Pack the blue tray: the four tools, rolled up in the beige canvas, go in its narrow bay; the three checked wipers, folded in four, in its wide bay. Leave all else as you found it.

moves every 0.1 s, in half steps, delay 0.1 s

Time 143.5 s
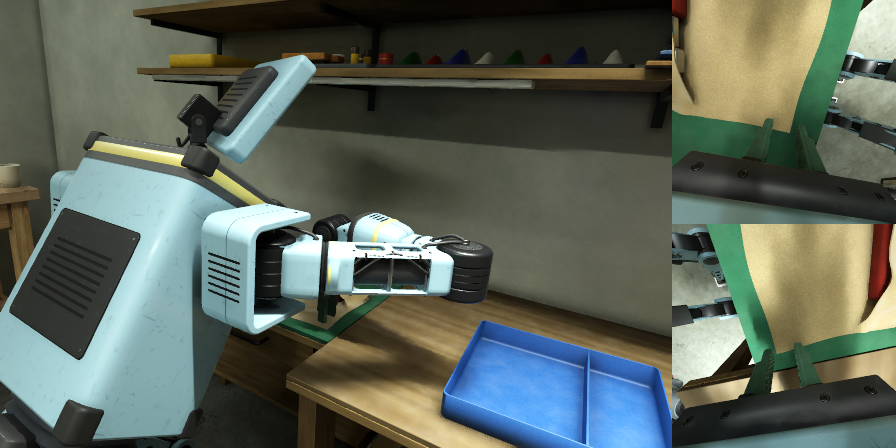C516 R497624483498600506553496585029e556569428 L447626516507600500444504417031e387573569

R499506498 L500502500
R498516496499500498500 L500506500
R500520496 L500508500501500502500
R500516496 L499508503
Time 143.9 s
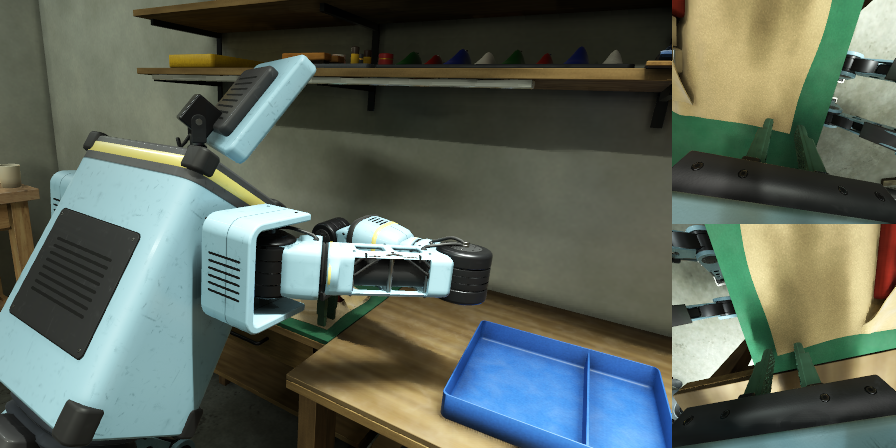C516 R497627482498600505552496585029e556570428 L447627516506600500444504417031e387574569

R499510498502502499500
L500502500
R500502500500500500500
hold
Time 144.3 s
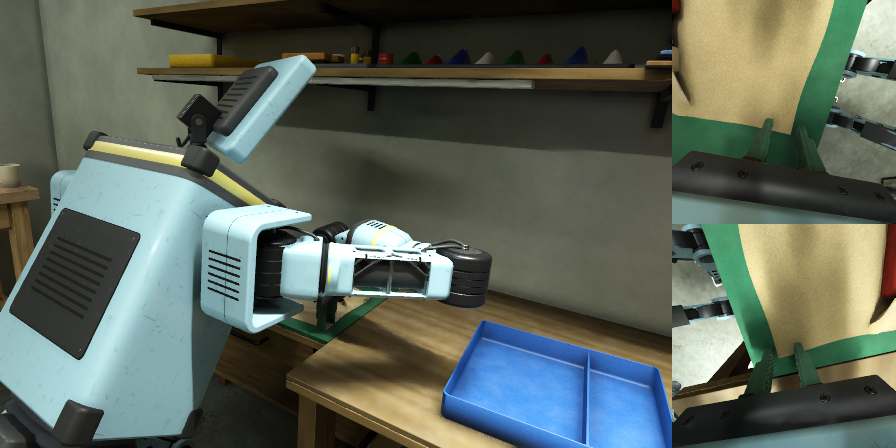C516 R496628482499600506553495585029e556571428 L447628516506600500444504417031e387574569

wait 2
R500502500 L500502500
R500504500 L500504500
R500504500 L500504500
R500504500 L500504500
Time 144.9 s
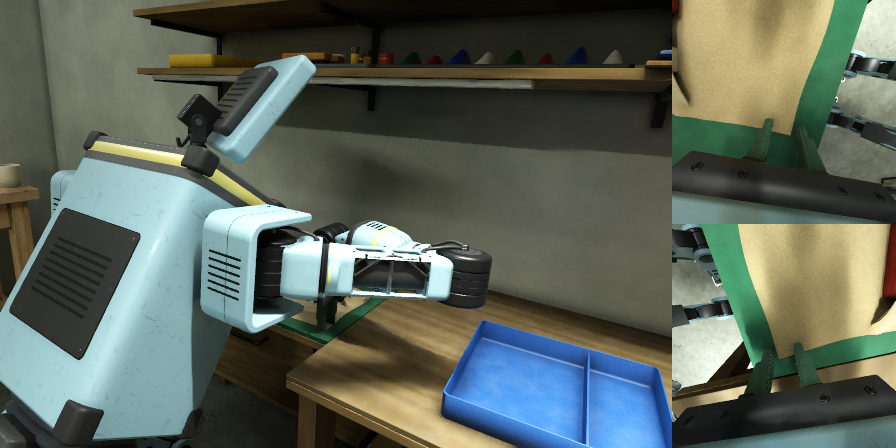C516 R496629482499600506553496585029e556571428 L447629516506600501444504417031e387574569

L500504500
R500504500 L500504500
R500504500500500500494 L500506500500500500492
R501504502 L501506502
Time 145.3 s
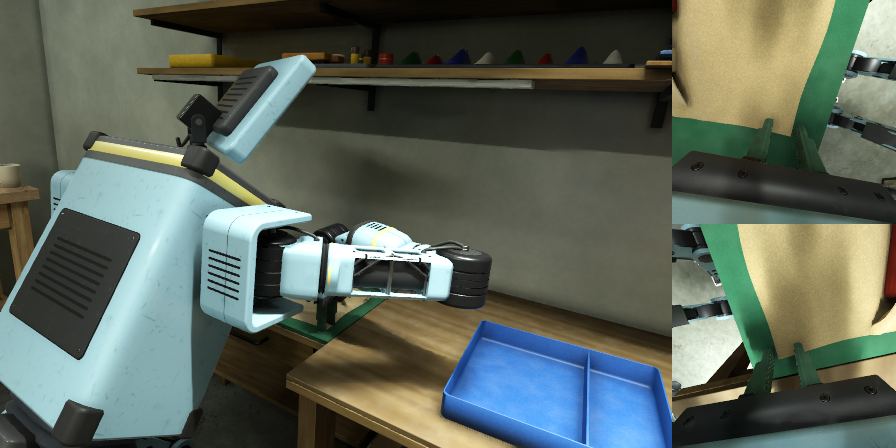C516 R497629482499600506553496585029e556572428 L447629516506600501444504417031e387575569

R504504505500500500488 L504504505500500500490
R506504508 L504504505
R505504507500500500494 L503504503500500500494
R506502508 L505504507
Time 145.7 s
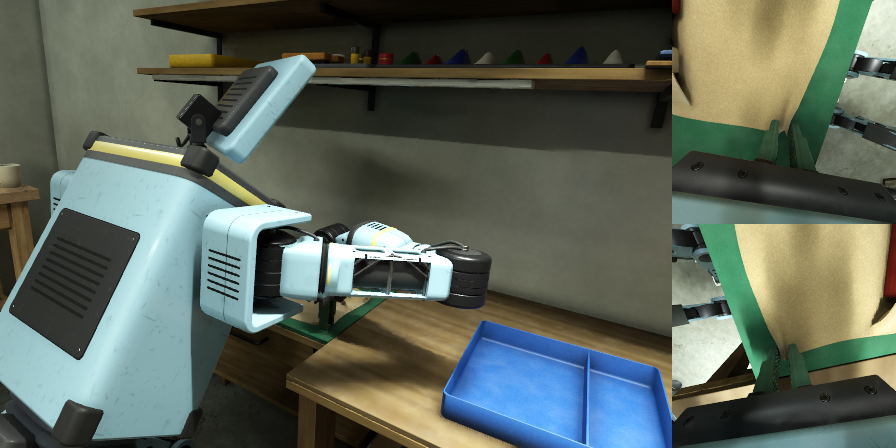C516 R497629483499600506553496585009e556572428 L448629517507600501444505417009e387575569

R504504505500500500495 L502504506500500500495
R505504507 L505504507
R505504507 L505504507
hold
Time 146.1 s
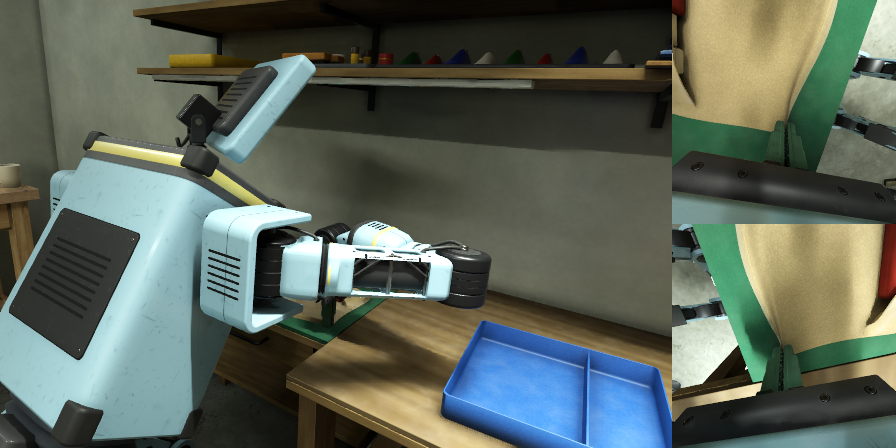C516 R498629484498600506553496585003e556572428 L448629518507600501444505417002e387574569

R504502505
hold
hold
R503500501 L502502506
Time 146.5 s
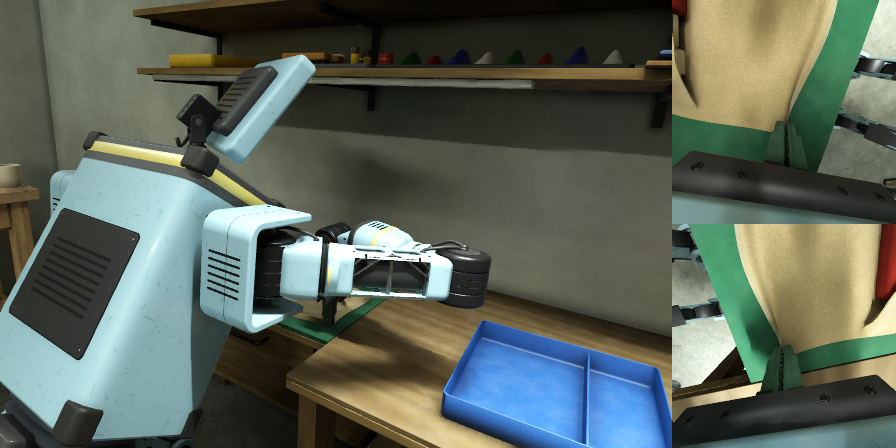C516 R498629484498600506553496585003e556572428 L448629518507600501444505417002e387574569

R504488505501502502500 L503490507498500501500
R504474509499504503500 L506474508496502502500
R504464509496506502500 L506464508496502502500
R504462509497506503500 L505462511496502502500
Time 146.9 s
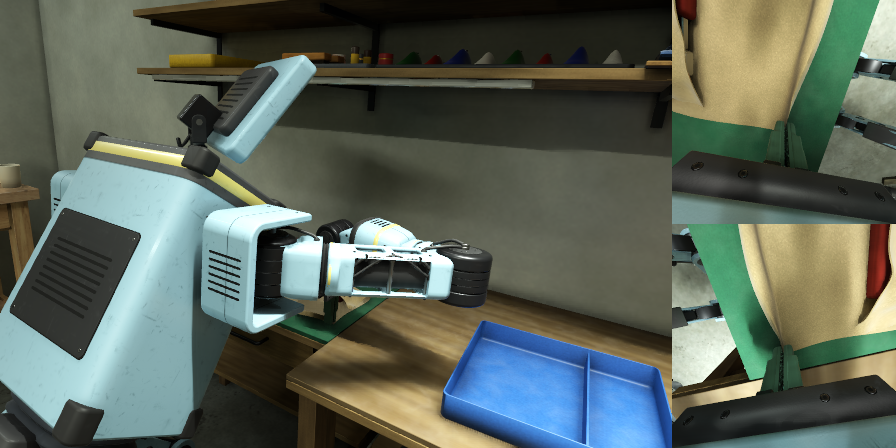C516 R499625485497600505555497584003e556569429 L449625520506600499443503418002e387572569

R507464510497506503500 L505462513495502504500
R507466512496504502500 L507464512
R508466514496502502500 L510464513496502502500
R511466515497502503500 L511466515496500502500
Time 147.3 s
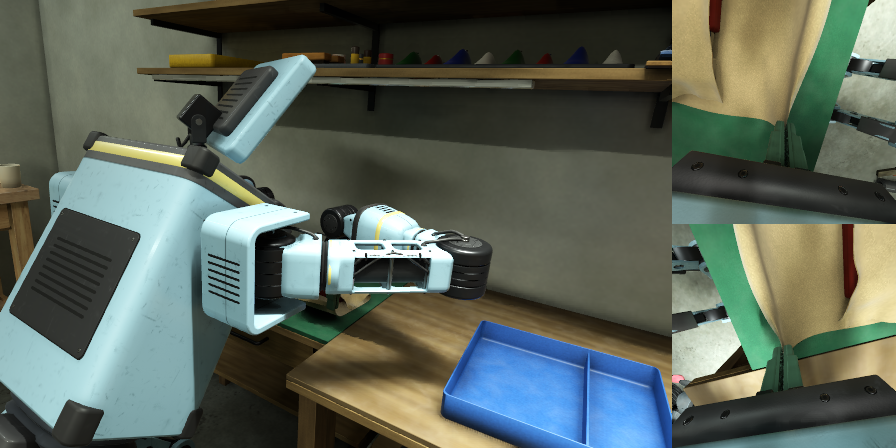C516 R500617488496600503558500582003e556566430 L451617522504600496442499418002e386568569

R511468517497500503500e497478508 L512468519497500503500
R512468519496500502500 L513468521
R513472521 L513470521498500501500
R514474522498500501500 L514472522496500502500
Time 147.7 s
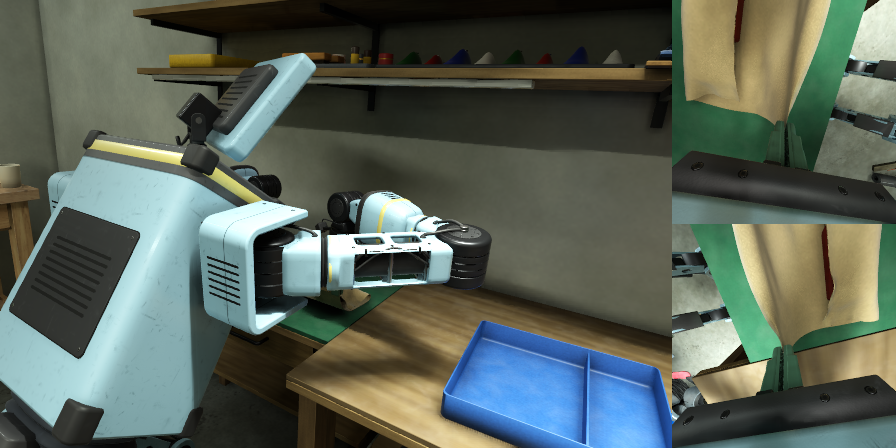C516 R503610492494600501558503581003e555562432 L453610526503600494442497419002e387564569

R516476523497500503500 L517474525497500503500
R517476525 L518476527
R518478527498500501500 L518478527498500501500
R519482529496500502500 L518482527496500502500
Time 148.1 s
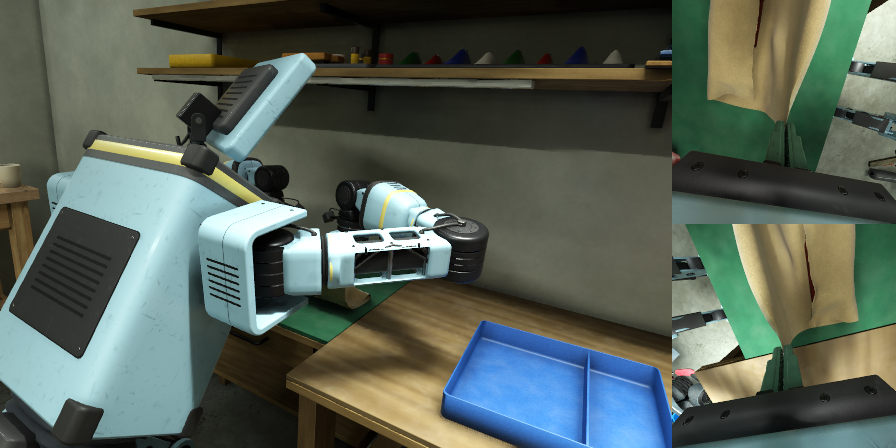C516 R506604497492600499558505581003e554560435 L457604532501600492442494419002e388562569

R519486529 L521484530e507486497
R521488528498500501500 L522486532498500501500
R521490530498500501500 L521488530499500503500
R520492531496500502500 L521492530497500503500
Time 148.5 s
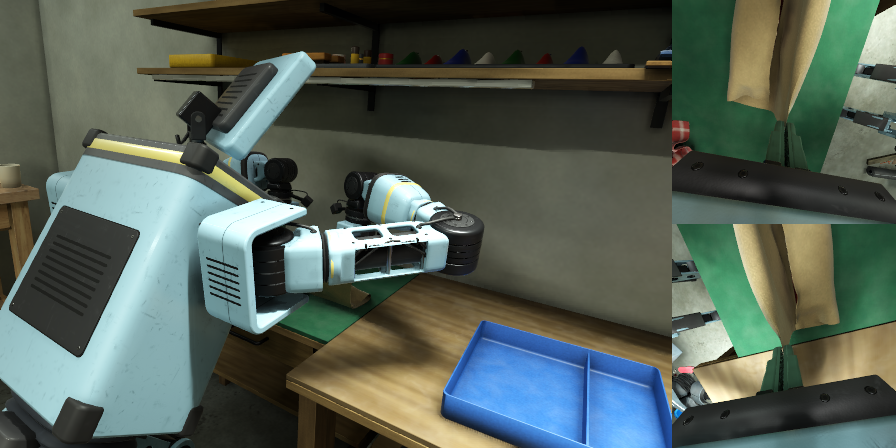C516 R511601504491600497558508581003e553559440 L462600539500599490442491419002e391560568

R521494530496500502500 L522494532
R521498530496500502500 L522498532496500502500
R521502530497502503500 L522502532496498502500
R521504530497500503500 L522504532495498504500
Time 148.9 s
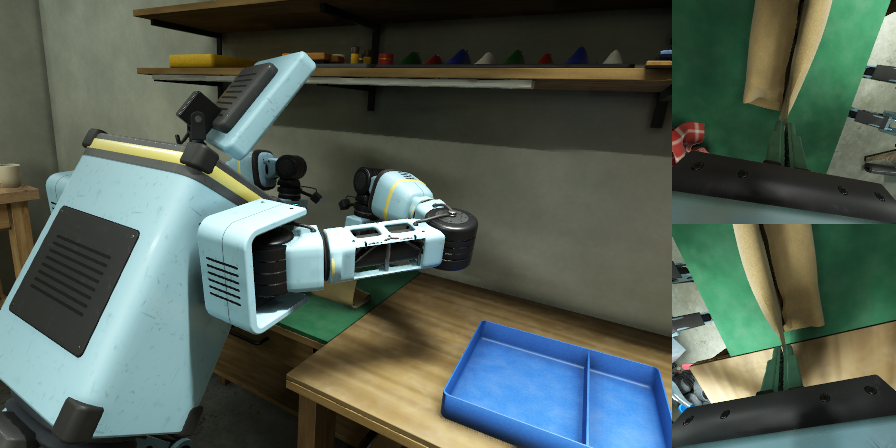C516 R515600510489599494558512581003e552559445 L467599546498599487442488419002e394560567

R521506530494500502500 L521506530495500504500
R521510530494500502500 L521510530495500504500
R521512528495500504500 L520514531495500504500
R520516526495500504500 L519516529495500504500
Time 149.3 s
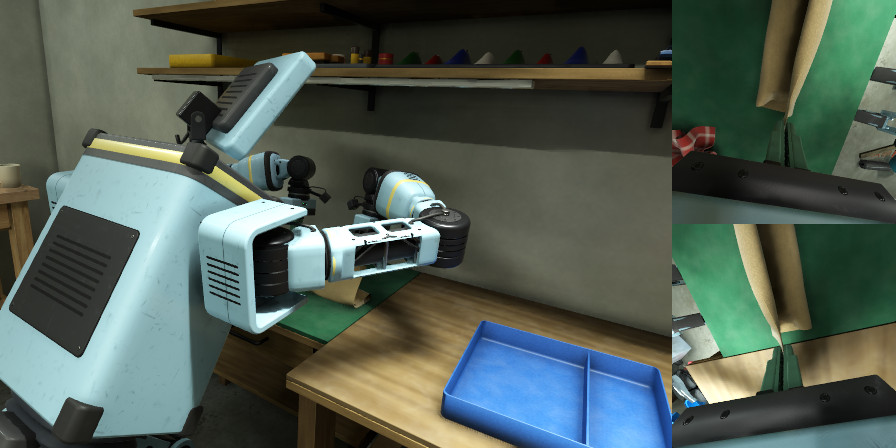C516 R520602517486599490557516580003e550561450 L471601553494598483443483420002e399561565

R519520525494500502500e490502524 L520520526494500502500
R516522523494500502500 L519524525494500502500e522506491
R516522523495500504500 L516526523495500504500
R516524522495500504500 L516524523497500503500
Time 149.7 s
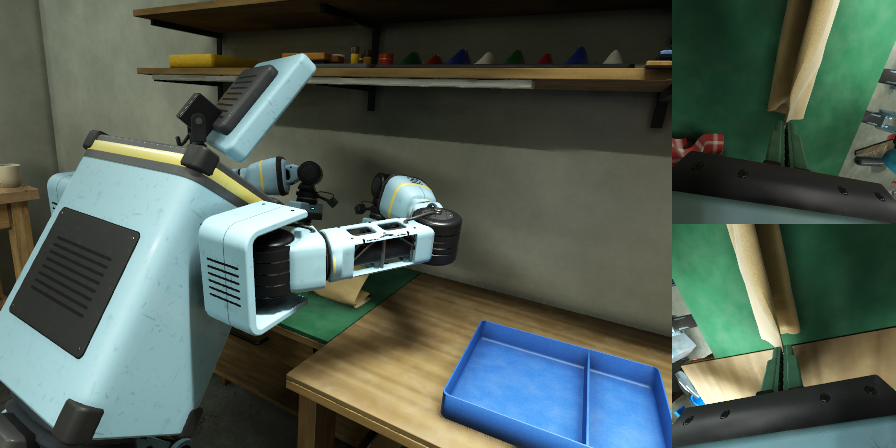C516 R524606523483597486557522580003e548562456 L475606558492597478444477421002e405563562

R514530518494500502500 L513530521495500504500
R513530516494502502500 L512530519495500504500
R511532515493500505500 L511534515495500504500
R510532513493500505500 L510536513493500505500
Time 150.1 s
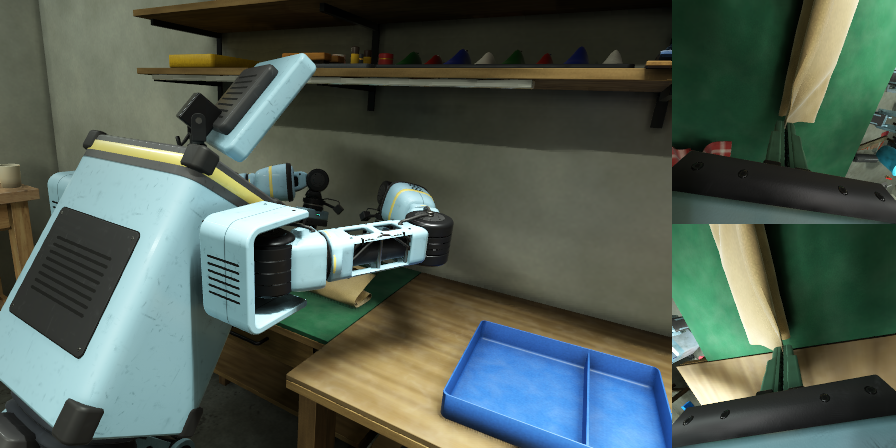C516 R527613527480596481556527578003e545565461 L479612563488596475444473422002e411567559

R507534512494500502500 L509536511493500505500
R506536508494500502500 L507536506495500504500
R500538506495500504500 L504538500497500503500
R497536503497500503500 L502538495496500502500
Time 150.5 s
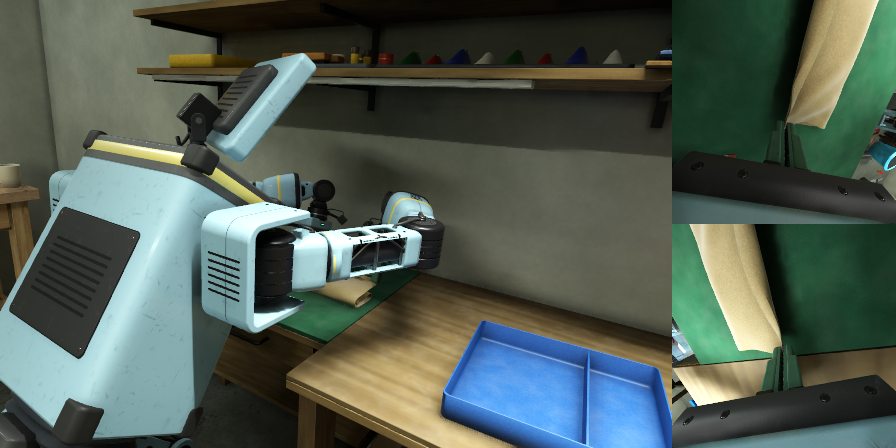C516 R528620529477594477555532577003e542570465 L480620565485594470445467423002e416571556

R496530500498500501500 L499532492
R494524496 L497522493
R496514495 L498514494
hold
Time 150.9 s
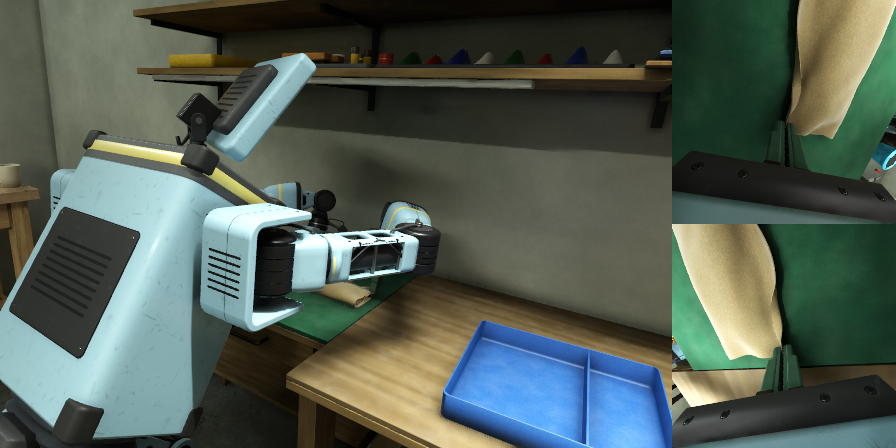C516 R527627529476594476555534577003e542573465 L480627563485594469446466424002e415574556

hold
hold
R502500506498500501500 L503498507499500503500
R507500510495500504500 L507498512497500503500
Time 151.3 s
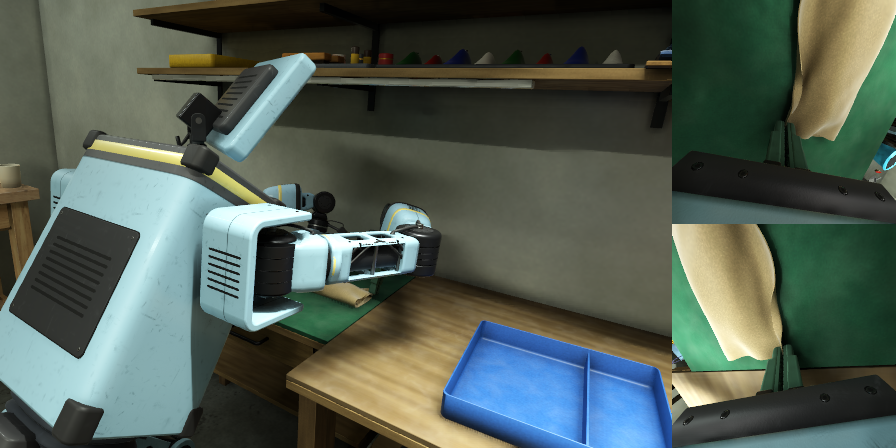C516 R527627529476594475555534576003e542573466 L480627563484594468446465424002e416574555

R507500512495500504500 L509500511497500503500
R507500510496500502500 L507500510
R504500505 L504498505499500503500
hold
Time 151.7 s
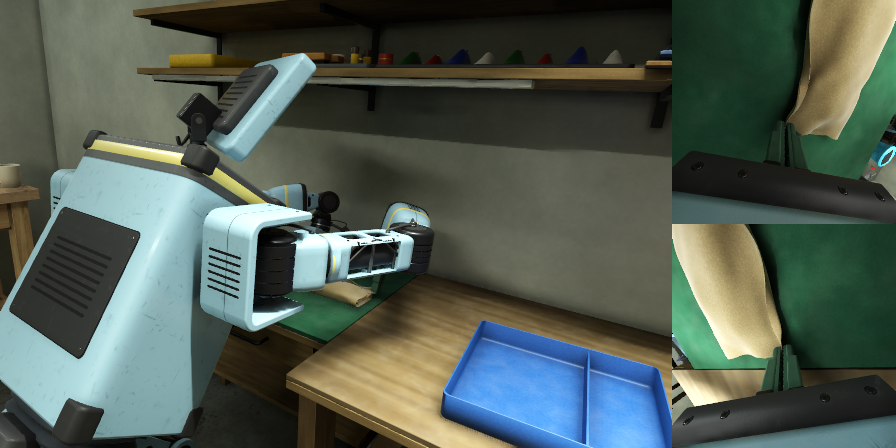C516 R529627531474593473554538575003e539573469 L482627565482593467446462424002e422573551

L500500500500500500500
hold
hold
hold
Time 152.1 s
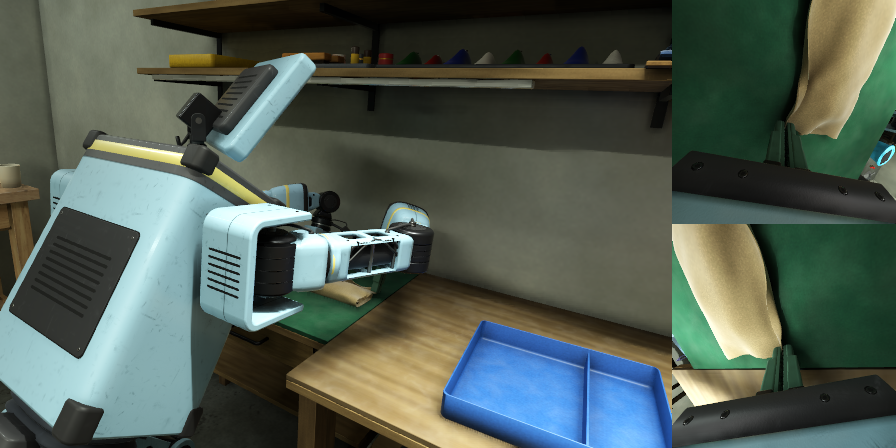C516 R529627531474593473554537575003e539573469 L482627565482593467446462424002e422573551

R503500503498500501515 L501500502500500500515
R505498507 L502498506500500500516
R504496509 L506496508
R503496507 L506496508
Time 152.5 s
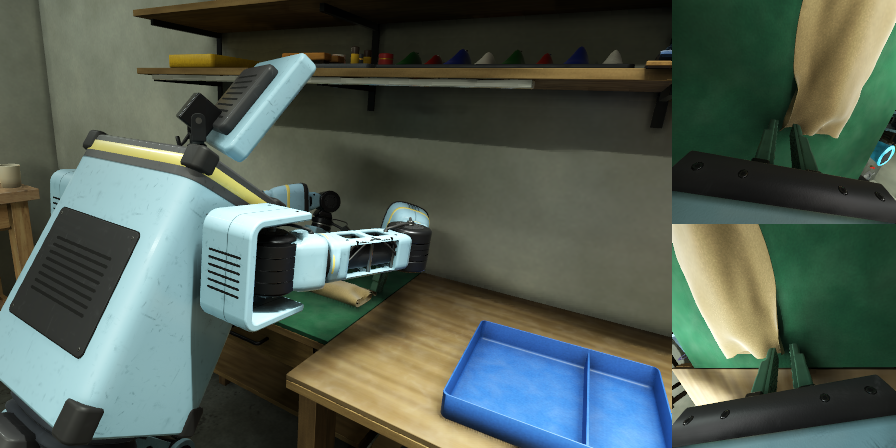C516 R530626533474592472554538575018e538573471 L482626567482593467447462424018e424573549

R502498506
hold
hold
hold
